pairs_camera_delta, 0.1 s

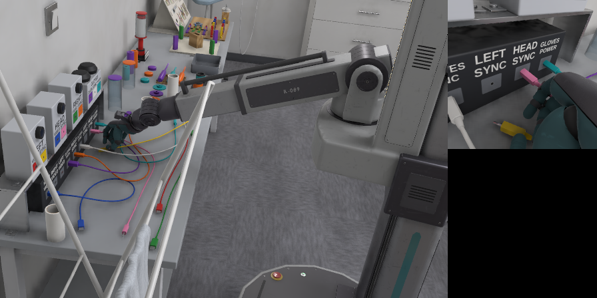R -393 -4 1719, -52 83 19, -46 -47 75, 7, tips 18 30 104, 18 67 104, 6 36 87, -9 32 79, -18 32 70. Base. Camera 874, 10 -87 -48

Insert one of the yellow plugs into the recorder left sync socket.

position x=-4 y=+8 z=+3 rotation rx=+0.3 ry=-2.2 rz=-1.2 grip=+1 thumb thumb_x=+0 thumb_y=-1 thumb_z=+0 index index_x=+0 index_y=+1 index_z=+0 middle middle_x=+0 middle_y=+0 middle_z=+0 ring ring_x=+0 ring_y=+0 ring_z=-1 little little_x=+0 little_y=+0 little_z=+1
